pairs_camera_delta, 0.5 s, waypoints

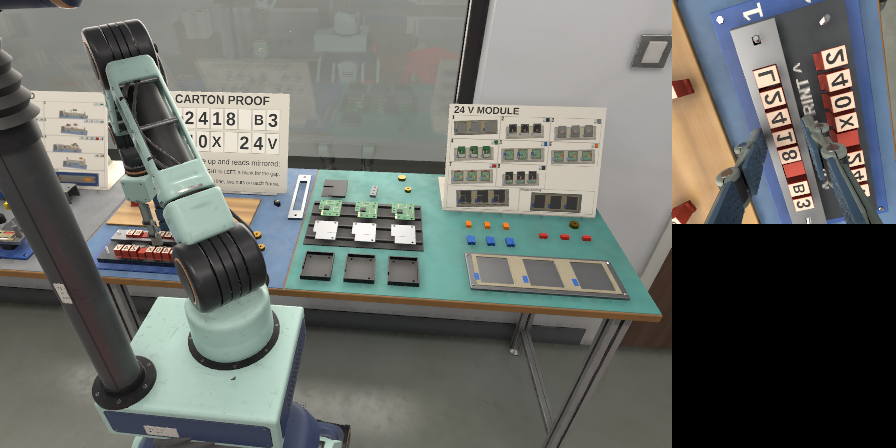R -457 20 1186, 4 81 59, -11 59 -80, 41. Base. Camera 746, -2 -81 -59

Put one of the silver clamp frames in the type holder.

position x=+0 y=+1 z=+1 rotation rx=+0.0 ry=-0.1 rz=+0.2 grip=-10 | base forward=+0 left=+0 turn_left=+0.0
